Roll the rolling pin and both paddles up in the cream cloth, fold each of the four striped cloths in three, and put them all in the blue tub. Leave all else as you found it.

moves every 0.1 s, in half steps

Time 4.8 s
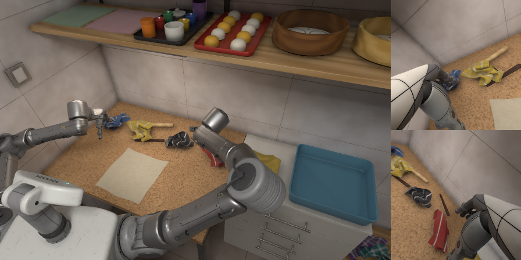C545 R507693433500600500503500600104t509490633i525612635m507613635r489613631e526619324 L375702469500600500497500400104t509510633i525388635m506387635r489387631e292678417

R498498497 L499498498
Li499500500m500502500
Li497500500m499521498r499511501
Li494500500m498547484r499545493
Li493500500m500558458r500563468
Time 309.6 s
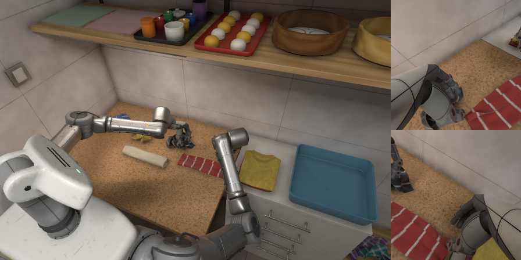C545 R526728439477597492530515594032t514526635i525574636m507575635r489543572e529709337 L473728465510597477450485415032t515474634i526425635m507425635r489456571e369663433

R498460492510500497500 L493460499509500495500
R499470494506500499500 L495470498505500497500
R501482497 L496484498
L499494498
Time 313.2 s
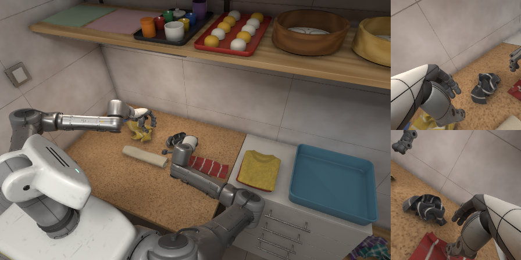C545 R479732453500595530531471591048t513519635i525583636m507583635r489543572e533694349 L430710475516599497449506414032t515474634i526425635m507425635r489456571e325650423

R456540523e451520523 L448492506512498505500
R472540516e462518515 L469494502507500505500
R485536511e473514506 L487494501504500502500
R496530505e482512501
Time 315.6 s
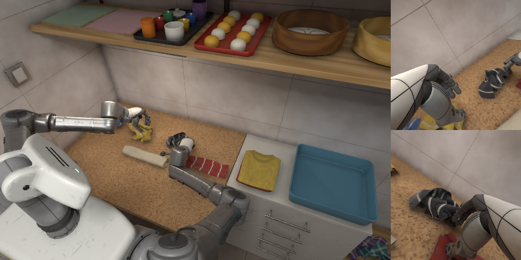C545 R475745463500595531531471591048t513518635i525583636m507583635r489543572e522699354 L422709476514599503450510414032t515474634i526425635m507425635r489456571e320649420

R519498510
R524498505
R527498499e512492498
R526498492e516494496
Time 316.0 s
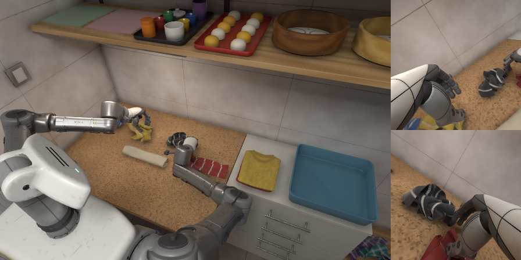C545 R480745464500595531531470591048t513518635i525583636m507583635r489543572e524698353 L422709476514599503450510414032t515474634i526425635m507425635r489456571e320649420

R525498488e518496492
R528498484e520498486
R530498481e521498484
R532498480t500500499e522498483
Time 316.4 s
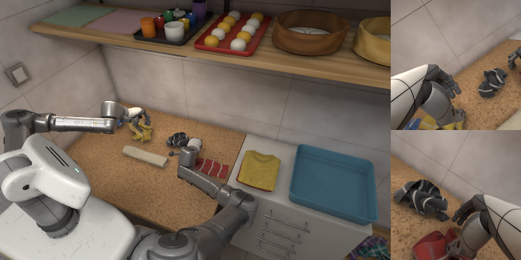C545 R485745462500595531531470590048t513518635i525583636m507583635r489543572e529697350 L422709476514599503450510414032t515474634i526425635m507425635r489456571e320649420

R532500480e522498483
R533498481e522498483
R533498481e522496483 L501498497
R535498480e524496482
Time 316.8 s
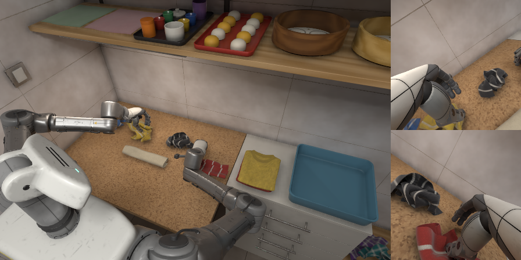C545 R492745458500595531531470590048t513519634i525583636m507583635r489543572e534697346 L422709476514599503450510414032t515474634i526425635m507425635r489456571e320649420

R535498480e524496482
R535498480t500499501e523496480
R536498482e521494481
R536496482e521494481
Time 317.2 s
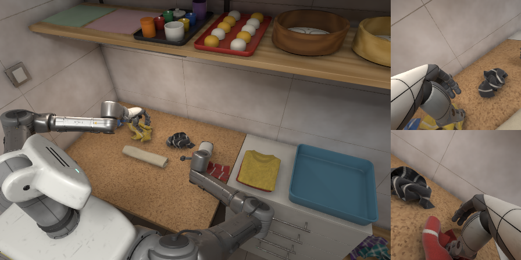C545 R499745454500595531531470590048t513519634i525583636m507583635r489543572e539696341 L422709476514599503450510414032t515474634i526425635m507425635r489456571e320649420

R535496480t500499500e521494481
R535496480e521494481
R535498480e520492482
R533498481e519492480
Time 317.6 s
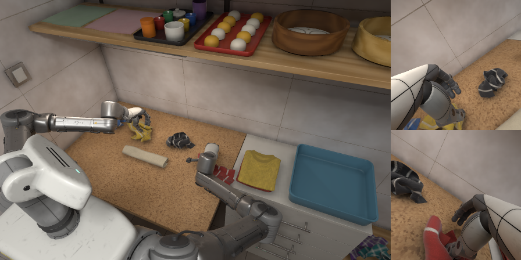C545 R506745450500595531531470590049t513518634i525583636m507583635r489543572e544694337 L422709476514599503450510414032t515474634i526425635m507425635r489456571e320649420

R536496482e519492480
R536496482e519492480
R535496480t500501500e519492480
R533496481e519492480
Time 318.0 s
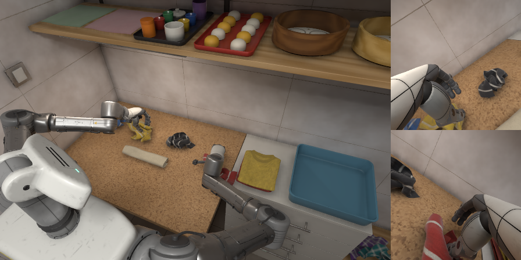C545 R513744447500595531531470590048t513518634i525583636m507583635r489543572e549693332 L422709476514599503450510414032t515474634i526425635m507425635r489456571e320649420

R535498480e519492480
R536498482e517490481
R536496482e517490481
R534496483t500499500e515490482
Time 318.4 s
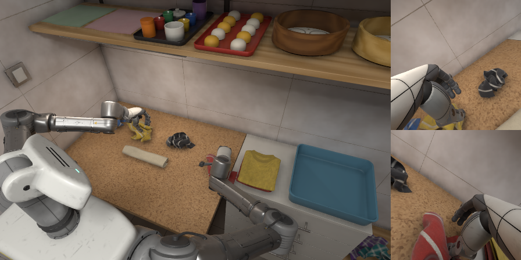C545 R520744444500595531531470590048t513519634i525583636m507583635r489543572e553691327 L422709476514599503450510414032t515474634i526425635m507425635r489456571e320649420

R535498485e513492483
R537498488e513490486
R536498491e512490489
R526494497e507490496
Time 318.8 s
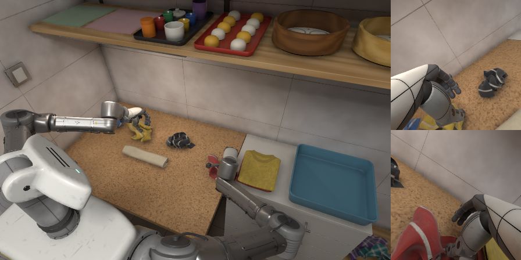C545 R528744442500595531531470591049t513518634i525583636m507583635r489543572e556689323 L422709476514599503450510414032t515474634i526425635m507425635r489456571e320649420

R517488502e504490502
R510476506e505486509
R506466506e507480512
R501464506e507478512
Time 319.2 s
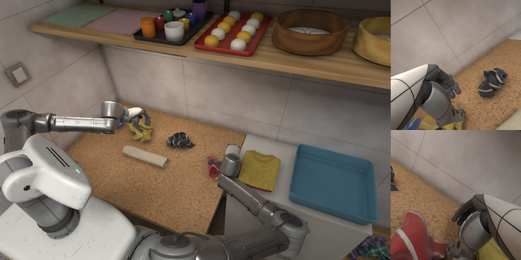C545 R530739443500595531531470590049t513518634i525583636m507583635r489543572e557686324 L422709476514599503450510414032t515474634i526425635m507425635r489456571e320649420

R502470503e506482510
R503482501e502490508
Re498498505
R499496498
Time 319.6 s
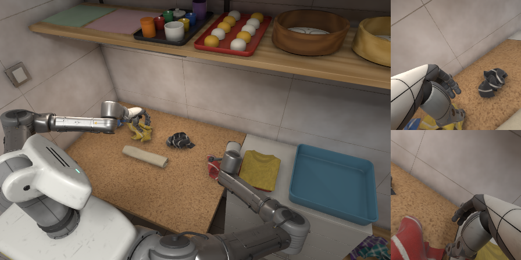C545 R530736444500595531531470590049t513518634i525583636m507583635r489543572e558683324 L422709476514599503450510414032t515474634i526425635m507425635r489456571e320649420

hold
hold
hold
R499500498
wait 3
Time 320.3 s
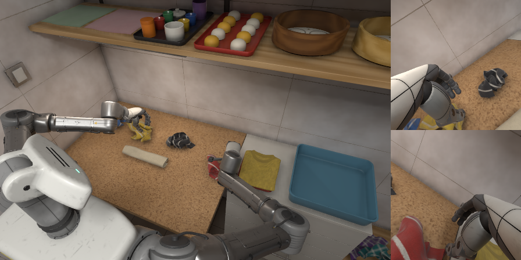C545 R530736444500595531531470590049t513518634i525583636m507583635r489543572e558683325 L422709476514599503450510414032t515474634i526425635m507425635r489456571e320649420

R498494497500494500500t501504500i500496500m500496500
R498490497497488499500t501505500i500494500m500495500
R500486496495480498500t501505500i500494500m500495500
R499482494493474499500t501505500m500496500
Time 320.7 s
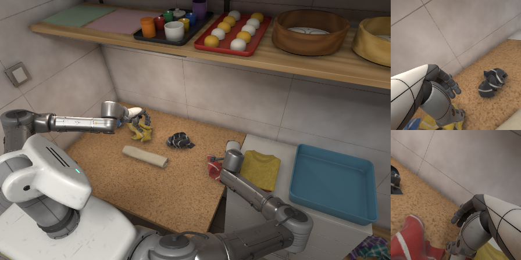C545 R529734444498596529521473594038t514523634i525577636m507578635r489543572e560680325 L422709476514599503450510414032t515474634i526425635m507425635r489456571e320649420

R499480494493470499500t500505499i500497499m500498499r500500499
R497482495490466499500t500501500i500499500m500499500r500500499
R495484496490464499500t500501500m500499500r499500500e517418525
R497482495490464499500t500499500r500500501
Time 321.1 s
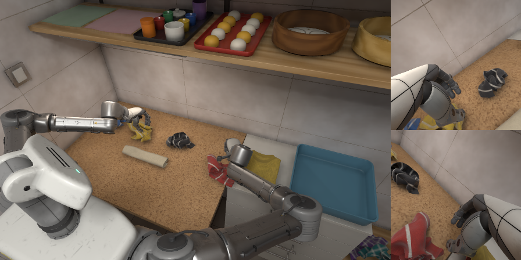C545 R528732443493597521497479598034t514526634i525575636m507576635r489543571e564666327 L422709476514599503450510414032t515474634i526425635m507425635r489456571e320649420

R499484494492466498500
R497488495494466497500
R497492495494464497500
R497492495494464497500
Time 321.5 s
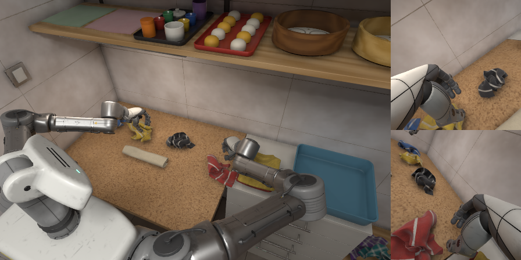C545 R528730442490598514472483594034t514525634i525575636m507576635r489543572e565649333 L422709476514599503450510414032t515474634i526425635m507425635r489456571e320649420

R497494495495464496500
R494498494497466495500
R500498496497466495500
R502498495496466493500e416418591
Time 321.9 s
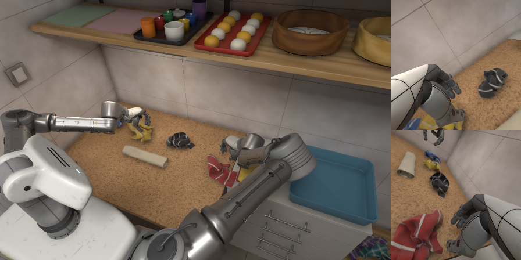C545 R527730441490599511451486586034t514525634i525575636m507576635r489543572e555626349 L422709476514599503450510414032t515474634i526425635m507425635r489456571e320649420

R502496495496466493500
R497506490494464494500e457498545
R498506492497464495500e470514536
R500510491497464495500e480526525
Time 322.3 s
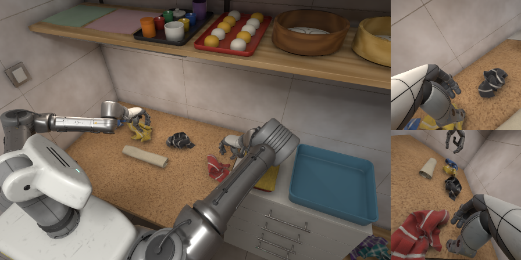C545 R527730440493600507428490569034t514525634i525575636m507576635r489543572e545621358 L422709476514599503450510414032t515474634i526425635m507425635r489456571e320649420

R498510492497464495500e485536522
R496512493494466494500e486540520
R497512495497466495500e483542523
R499512494497464495500e482544522
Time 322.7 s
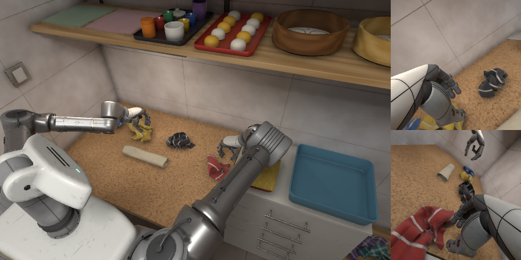C545 R527732440496600503415495552034t514525634i525575636m507576635r489543572e543627362 L422709476514599503450510414032t515474634i526425635m507425635r489456571e320649420

R499514494497464495500e482550522
R500514496497466495500e485556518
R498514497498468497500e485554518
R500514496498470497500e484554516 Le506500503
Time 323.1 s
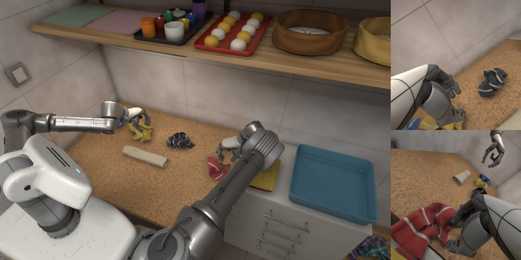C545 R527736439499600501404499529034t514525634i525575636m507576635r489543572e540636365 L422709476514599503450510414032t515474634i526425635m507425635r489456571e320649420

R498510497500476496500e484546516
R500510496500482496500e486540512
hold
R500502496
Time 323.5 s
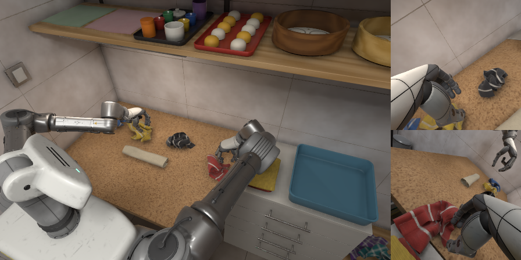C545 R527738439502600500401502515034t514525634i525575636m507576635r489543572e539642366 L422709476514599503450509414032t515474634i526425635m507425635r489456571e320648420

hold
hold
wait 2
R500502496
R500508496
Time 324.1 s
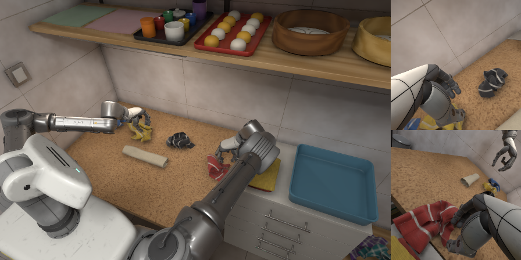C545 R527738439502600500401502516034t514525634i525575636m507576635r489543572e539642366 L422709476514599503450510414032t515474634i526425635m507425635r489456571e320648420

R500516496e498540501
R501520497499498503500e493548499
R500524496e491548500
R497524495e492546502
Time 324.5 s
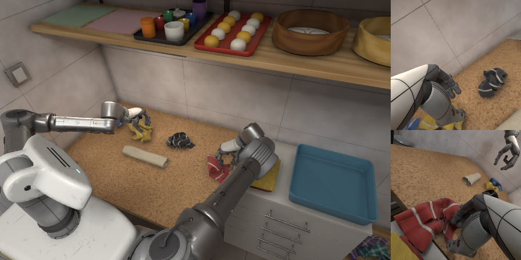C545 R527743439500600500401500515034t514525634i525575636m507576635r489543572e538648366 L422709476514599503450510414032t515474634i526425635m507425635r489456571e320648420

R498520497e493540499
R499522494e491542500 L500498496
R500518496e491540500
R501510497e491534500
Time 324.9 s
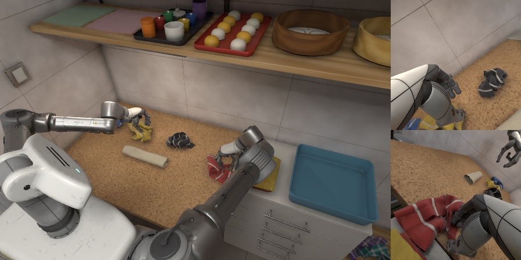C545 R527748439500600500401500515034t514525634i525575636m507576635r489543572e538654365 L422709476514599503450510414032t515474634i526425635m507425635r489456571e320648420

R500506496
hold
hold
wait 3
R502498495
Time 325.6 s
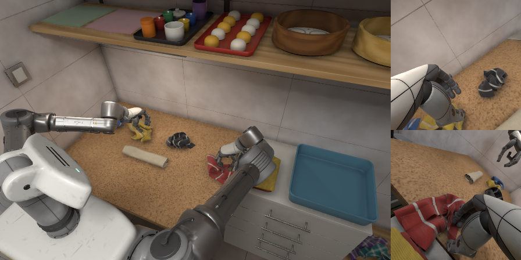C545 R527748439500600500401500515034t514525634i525575636m507576635r489543572e538655365 L422709476514599503450510414032t515474634i526425635m507425635r489456571e320648420

R501498493
hold
hold
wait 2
R500500496i501501499
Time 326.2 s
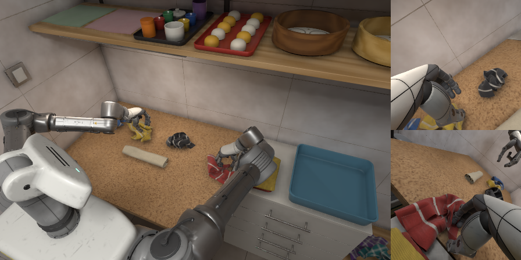C545 R527748438500600500401500515034t514525634i525575636m507576635r489543572e538655365 L422709476514599503450510414032t515474634i526425635m507425635r489456571e320648420

R500502496
R500504496
R500504496
R500504496t500503500m500499500r500500499
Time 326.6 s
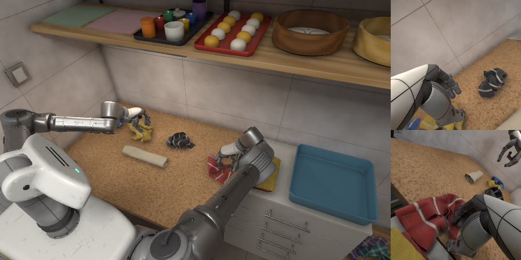C545 R527749439500600500401500515034t514525634i526576635m507575635r489543572e538656365 L422709476514599503450510414032t515474634i526425635m507425635r489456571e320648420

Rt500507499i499498500m500497500r500500497
Rt501512498i499496500m500495499
Rt501510498i499496500m500495499r500500497
Rt500504499r500500497
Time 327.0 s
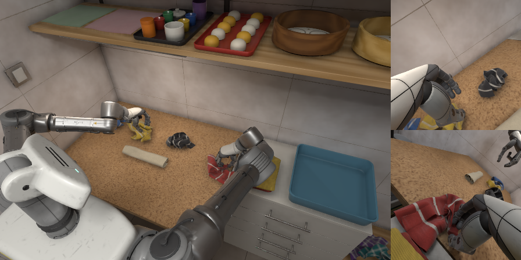C545 R526749438500600500401500515021t516535632i525574635m507571634r489544569e538656365 L422709476514599503450510414032t515474634i526425635m507425635r489456571e320648420

Rt499499500m500499500r500500497
Rt499497501m500500501r500500497
Rt499496501i500498500m500501501r500501498
hold
Rt499500500i500497500m500499500r500501501
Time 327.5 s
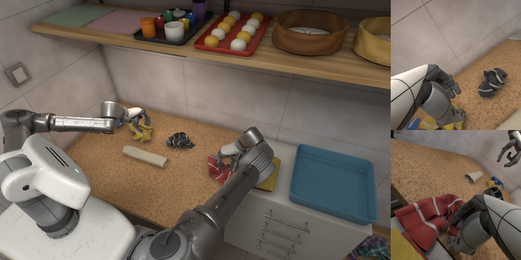C545 R526749439500600500401500515024t516532633i526574635m507571635r489544565e538656365 L422709476514599503450510414032t515474634i526425635m507425635r489456571e320648420

R498504497t500506499i499494499m500497499r500500501
R496504498t501513497i499491498m500494498r500501499
R495504496t501513496i499491498m500494498r500501497
R496504498t500509498i499492499m500495499
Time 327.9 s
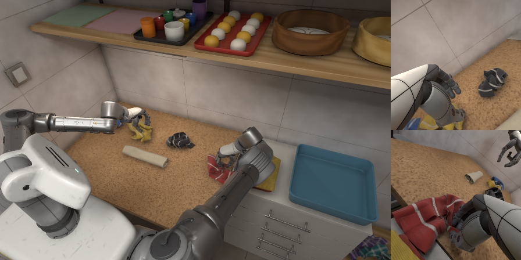C545 R525749439500600500401500515006t518544630i525568634m507564633r489546563e538656365 L422709476514599503450510414032t515474634i526425635m507425635r489456571e320648420

R495502496t499505499r500501497
R495504496t499503499i500494499m500498500
R496504498t499503499i500494499m500497500
R494504497t499504499r500500499
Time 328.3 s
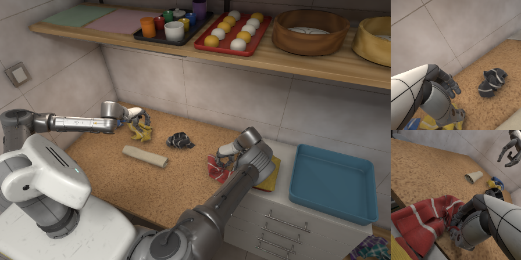C545 R524749439500600500401500515000t518547630i525564634m507561633r489546561e537656365 L422709476514599503450510414032t515474634i526425635m507425635r489456571e320648420

R494504497t499503499m499497499
R494504497t499504499i499496499
R494504497t499505499m500497499
R494504497t499505499
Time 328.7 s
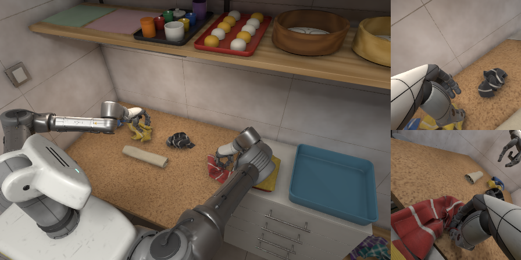C545 R523749439500600500401500515000t518546631i525561633m506560632r489546560e537655366 L422709476514599503450510414032t515474634i526425635m507425635r489456571e320648420

Rt499506499i500497500
Rt500507498m500497500
Rt500507498i500497500
Rt500508497i499496499m499496499
Rt500509497
Rt500509497
Rt500509497m500496499
Rt500510497
R499498498t500510497
R498500497t500510496i500496499m500496498
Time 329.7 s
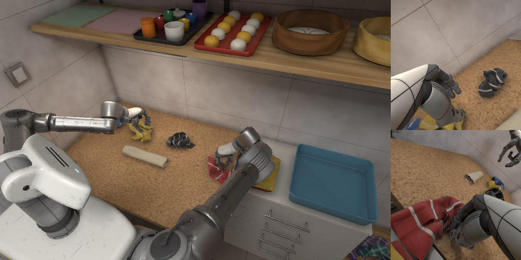C545 R523749439500600500401500515000t518546632i525560634m506558634r489546560e537655366 L422709476514599503450510414032t515474634i526425635m507425635r489456571e320648420

R496504498t500510496i499494499
R495502496t500510496e496518498
R497500495t500511496e497520499
R498496497t501512496m500495498e499520498
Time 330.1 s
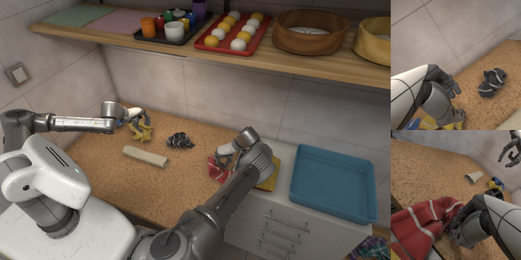C545 R523749439500600500401500515000t518545632i524559635m506558634r489546560e538656365 L422709476514599503450510414032t515474634i526425635m507425635r489456571e320648420

R498492497t501512496
R498488497t501512496
R496480498t501512496i499493498
R494476497t501512495m499494497
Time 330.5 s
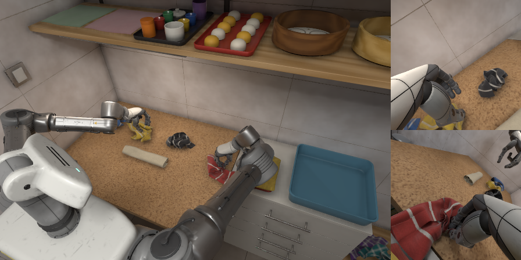C545 R522747439501600500401501515000t518546633i525560635m507558634r489546560e539654364 L422709476514599503450510414032t515474634i526425635m507425635r489456571e320648420

R493474495t501512495i499493497
R492470493t501513495
R490464494t501513495i499493497
R487464494t501512495
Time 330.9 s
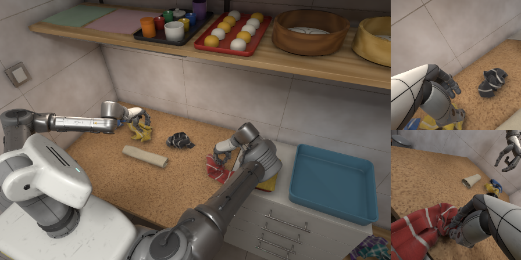C545 R521741439501600500401501515000t518546633i525560635m506557634r489546560e541648364 L422709476514599503450510414032t515474634i526425635m507425635r489456571e320648420

R487464494t501512495
R492472493t501512495
R494478497t501512495
R495488496t501512495
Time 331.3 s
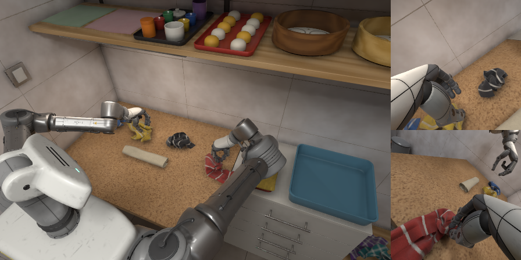C545 R518735438501600500401501515000t518546633i525560635m506557634r489546560e543643363 L422709476514599503450510414032t515474634i526425635m507425635r489456571e320648420

R498494497t501512495
Rt501512495
Rt501512495
R500496496t501512495 Lt500502500i500498500m500498500
R497488495500506500500t501512495 L501496493499500498500t499504500i500496500m500496500
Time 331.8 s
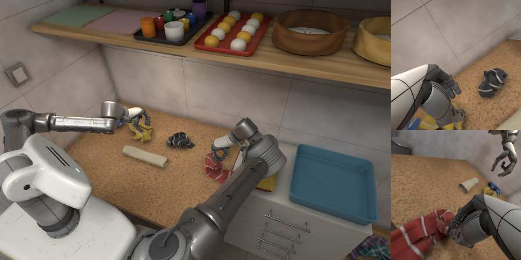C545 R518735438500600500401500515000t518546633i525560635m506557634r489546560e543642363 L422709476514599503450510414033t515474634i526425635m507425635r489456571e320648420

R493476492500514500500t501512495 L503496489499498494500
R488464491500520500500t501512495 L506494483497498490500
R485458490501524502500t501512495 L507494480494498490500
R485450490502530503500t501512496 L509494479492496486500
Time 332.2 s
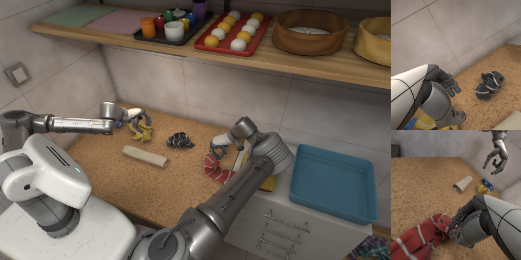C545 R516728437500600500404500527000t518546633i525560635m506557634r489546560e546635359 L423708473519598501451510413040t514477634i526421635m507421635r489456571e318649419

R484448488500532504500t501512496 L510494478493496483500
R483444487500532504500t501512495 L510494476493496483500
R482446485502532503500t501512495 L509494474491496484500
R485446486502532503500t501512495 L510496473491496484500
